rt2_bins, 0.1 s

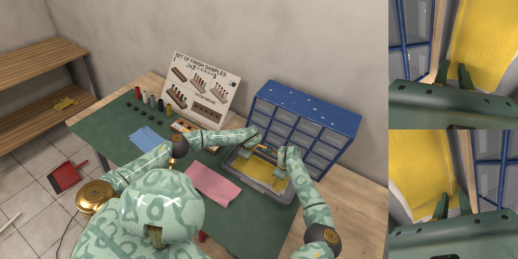R 695 -147 43, 39 -2 -92, 92 -2 39, 22. L 696 13 43, 39 -1 -92, -92 2 -39, 22. Base. Camera -14 -140 884, 58 38 -72, 59 -80 5

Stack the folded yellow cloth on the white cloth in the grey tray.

0 126 128 134 128 128 128 204 126 129 134 128 128 128 203 128 128 128
